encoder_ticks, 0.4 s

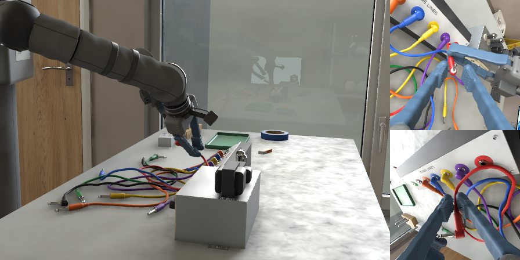R joints 85 63 -105 83 -66 49 19, 618 -337 107, 34 55 -76, -42 -64 -65, 6. L joints 68 -2 -82 80 -152 56 79, 572 -287 160, 42 -66 -63, -8 -71 70, 25. Camera 477 -1558 388, 11 98 -18, 99 -11 2
3014,2767,850,2995,1293,2610,2262,6,2820,2027,1118,2963,320,2686,2945,25

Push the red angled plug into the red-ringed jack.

3012,2766,851,2993,1295,2610,2259,0,2818,2025,1117,2959,318,2684,2945,25
